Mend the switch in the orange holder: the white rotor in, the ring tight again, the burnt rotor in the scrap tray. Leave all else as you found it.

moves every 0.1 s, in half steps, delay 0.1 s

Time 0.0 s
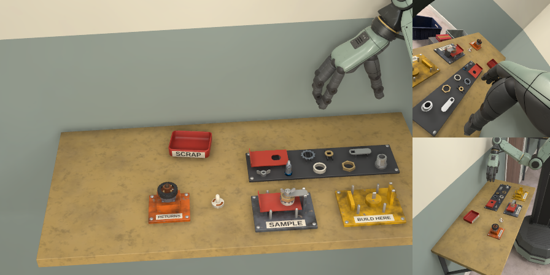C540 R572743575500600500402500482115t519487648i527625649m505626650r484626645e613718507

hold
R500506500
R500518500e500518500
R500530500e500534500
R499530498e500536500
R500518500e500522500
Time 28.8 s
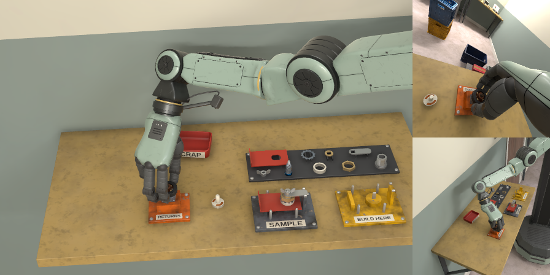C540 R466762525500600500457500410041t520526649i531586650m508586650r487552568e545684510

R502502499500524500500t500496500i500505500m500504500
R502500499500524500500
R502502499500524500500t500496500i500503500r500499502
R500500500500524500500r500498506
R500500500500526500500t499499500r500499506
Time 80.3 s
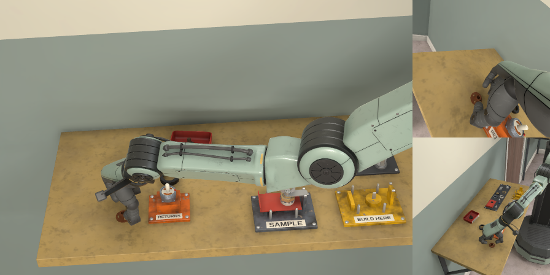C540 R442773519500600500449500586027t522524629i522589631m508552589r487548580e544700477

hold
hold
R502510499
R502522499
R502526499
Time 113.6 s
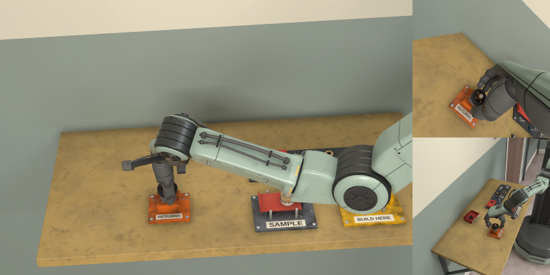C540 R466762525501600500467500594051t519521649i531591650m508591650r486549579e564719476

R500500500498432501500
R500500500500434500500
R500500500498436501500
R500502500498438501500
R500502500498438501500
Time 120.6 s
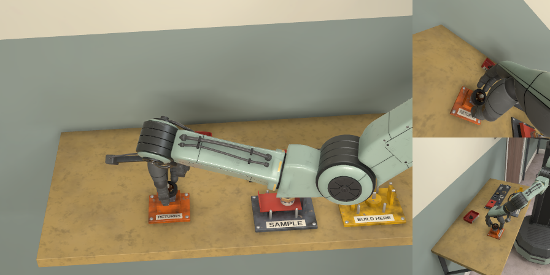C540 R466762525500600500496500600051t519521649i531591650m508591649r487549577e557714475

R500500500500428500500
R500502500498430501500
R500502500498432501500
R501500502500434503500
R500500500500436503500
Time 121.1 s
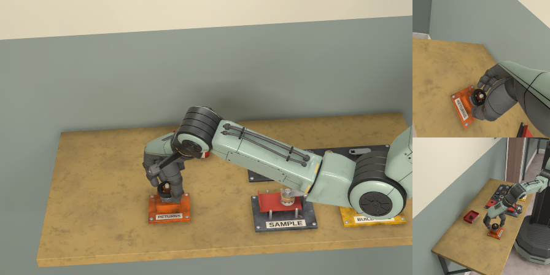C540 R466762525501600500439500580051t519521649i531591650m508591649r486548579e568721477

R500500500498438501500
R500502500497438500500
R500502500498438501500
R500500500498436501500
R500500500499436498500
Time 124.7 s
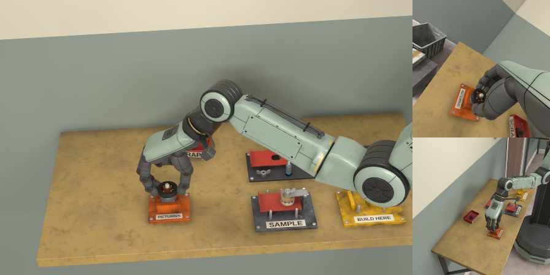C540 R467762525500600500403500524037t519527649i531583650m508583650r486549571e572722485

R500500500500562500500
R500500500502564499500r500502498
R500500500502564499500
R500500500500566500500
R500500500500568500500
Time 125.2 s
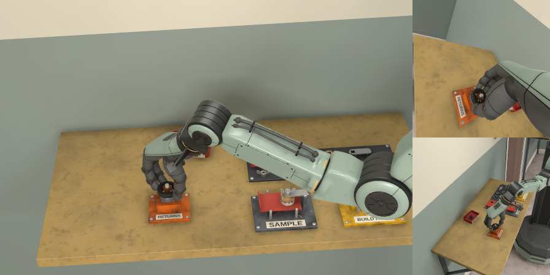C540 R467763525500600500434500575037t519527649i531583650m508583650r486551567e570722478

R498500501500570497500
R498500501500572497500
R500500500502572499500
R500500500500568500500
R498500501499564498500
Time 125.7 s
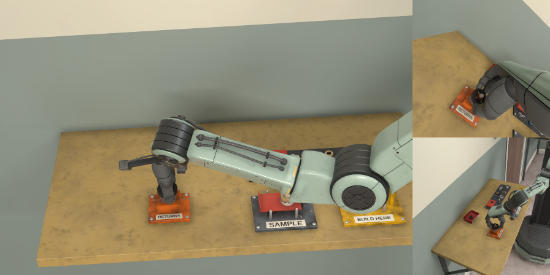C540 R466763525499600500494500600037t519527649i531583650m508583650r486552567e557713475

R498500501499558498500
R500500500499544498500
R500500500499534498500
R501500502499530498500
R501500502499530498500
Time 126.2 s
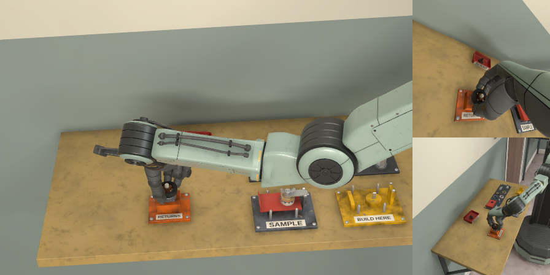C540 R466763525499600501544500590037t518527649i531583650m508583650r486552567e540696478

R500500500499530498500
R500500500497526500500
R501500502497516500500
hold
hold
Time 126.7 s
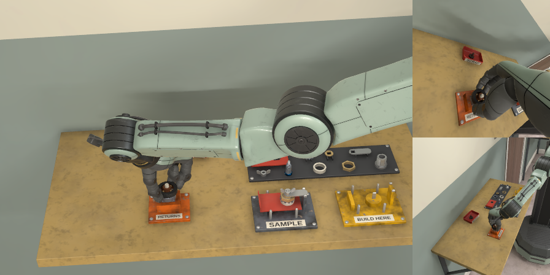C540 R466763525500600500562500579037t518527649i531583650m508583650r486552567e532684480

Rt503514498
Rt501506499i500497499m500497499
R500500500500498500500t499500500i500501500m500501500
Rt500499500
R500500500500494500500i500501500m500501500
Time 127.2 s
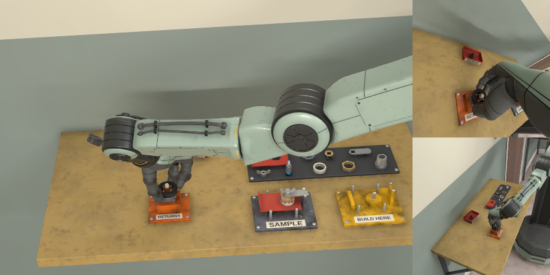C540 R466763525500600500561500579040t518525649i531584650m508584650r486552567e532684480

R500500500500484500500t501499500i500501500m500501500
R502500499500472500500i500502500m500502500
R502500499500468500500t500495500i500506500m500506500r500499501
R500500500500468500500t500495500r500498506
R500502500501468502500t501497500r500497508
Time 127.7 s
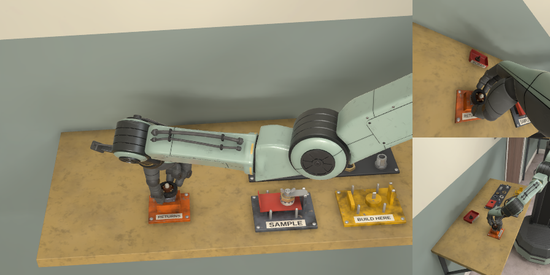C540 R466762525500600500540500592049t518521649i531589650m508590650r486551569e542698477

R500502500501460502500t501500500r500498509
R502500499500448500500r500499506
R502498499500440500500r500500504
R502500499501434502500
R500502500501430502500r500500502
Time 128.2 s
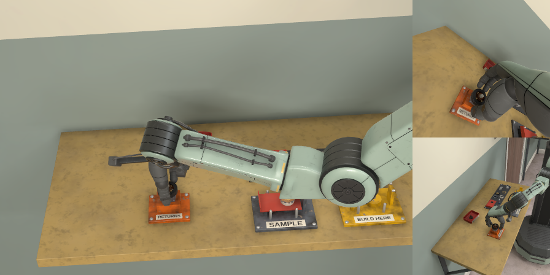C540 R466762525500600500497500600051t519521649i531591650m508591650r487549578e553711476

R500502500500428500500
R500500500500430500500
R501500502498432501500
R501500502498432501500
R500502500498436501500
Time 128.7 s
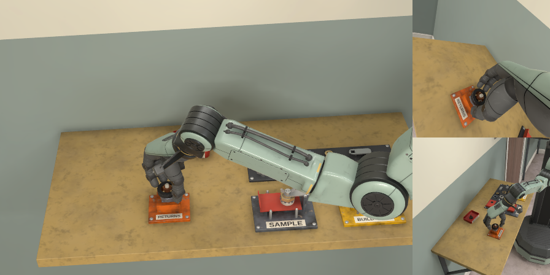C540 R467762525501600500436500577051t519521649i531591650m508591650r487549580e568721477

R499502498498438501500
R500502500498438501500
R498500501498436501500
R498500501498436501500
R500500500498438501500
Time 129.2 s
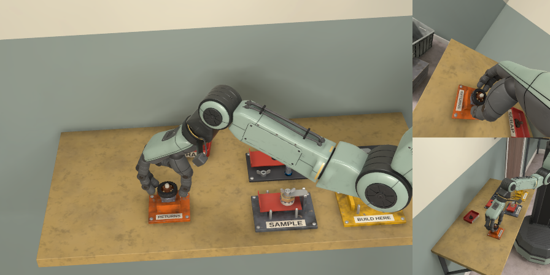C540 R466762525500600501403500526051t519521649i531591650m508591650r487549580e573722483

R500502500497436500500
R498500501497434500500
R500500500499432498500
R500500500499430498500
R500498500497432500500
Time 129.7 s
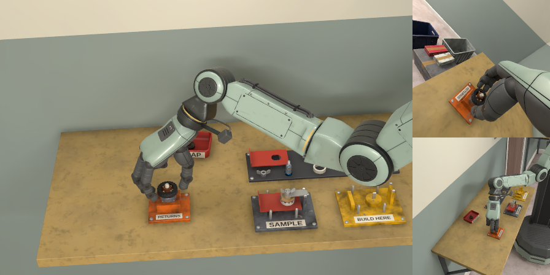C540 R466763525500600501409500458051t519521649i531591650m508591650r487549580e564713496

R500498500497440500500
R500498500499446498500
R500500500499450498500
R502498499500464500500
R502498499
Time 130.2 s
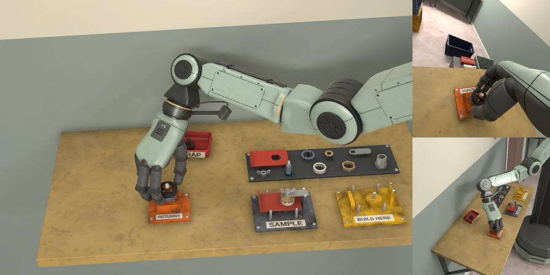C540 R466763525500600500440500420051t519521649i531591650m508591650r487549580e552697505

hold
hold
Rt500501500i500499500m500499500
Rt500505500i500496500m500495500
R500500500499502498500t500508500i500492500m500492500
R500500500500508500500t500510500i500490500m500490500
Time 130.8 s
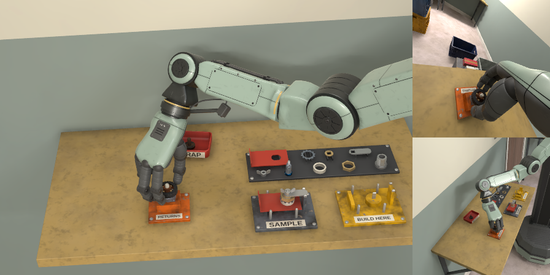C540 R466763525500600500440500420048t519522649i531589650m508589650r487549580e552697505

R500500500500526500500t500506500i500495500m500494500
R500500500500544500500t500502499i499499499m500499499
R501500502500552500500t501507498i499498499m500497498r500500498
R500500500500560500500t502512497i499495498m500494497r500500496
R500500500500568500500t502513498i499494499
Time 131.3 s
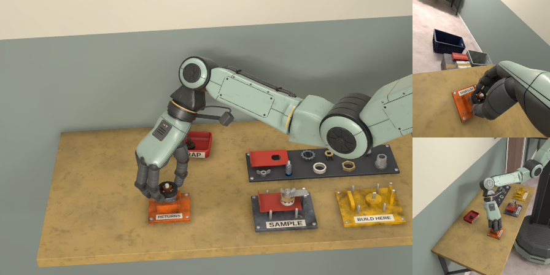C540 R466763525500600500420500440039t519526649i531584650m508585650r487549580e559707500

R500500500501570502500t501513498i499493499m500493498r500500496
R500500500501568502500r500500497
R500500500500566500500r500500497
R500500500500566500500m499493498r500501497
R500500500502564499500
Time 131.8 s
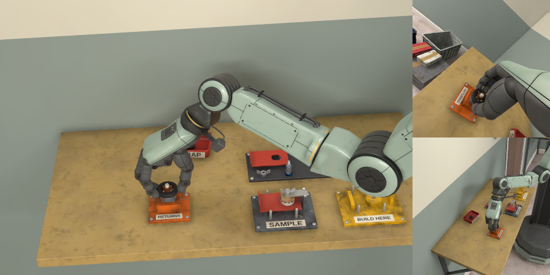C540 R466763525500600499400500506038t519527649i531584650m509584650r487549573e572721486

R500500500502564499500i499494499r500501497
R500500500501564502500
R500500500501562502500r500501497
R500500500502562499500
R500500500502564499500
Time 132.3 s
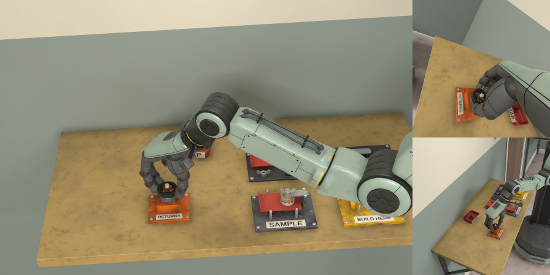C540 R467763525499600500418500557037t519527649i531584650m508584650r486550570e572723480

R500500500502566499500m500494498r500501499
R500502500500568500500
R498500501500570500500
R498500501500572497500
R500502500500570497500
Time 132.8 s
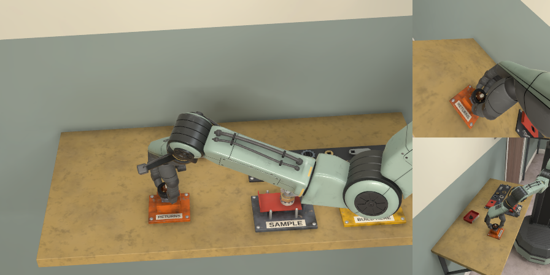C540 R466763525499600500475500597037t519527649i531583650m508584650r486551568e559715476

R501500502500568500500
R500500500500564500500
R498500501499556498500
R501500502499544498500
R501500502500534500500
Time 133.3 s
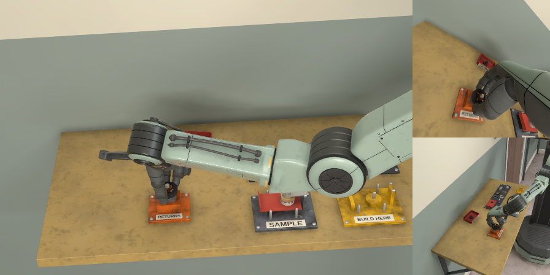C540 R466763525500600500529500596037t519527649i531583650m508584650r486551568e546703476

R500500500502528499500
R500500500499528498500
R500500500499530498500
R501500502500526500500
R501500502500514500500
